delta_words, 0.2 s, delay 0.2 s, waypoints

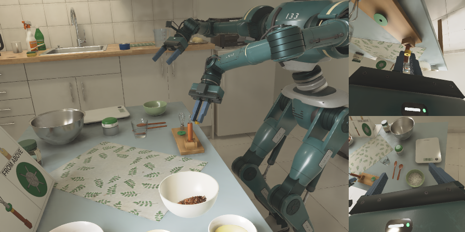R -64 201 1282, -66 61 -43, -55 0 84, 110. L 60 352 935, -39 76 -52, 80 0 -59, 16. Base. Camera 450, -2 34 94, 100 5 0

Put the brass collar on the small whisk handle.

R right 0 L right 8 up 42 near 24 cw 29 close 6 B500500500
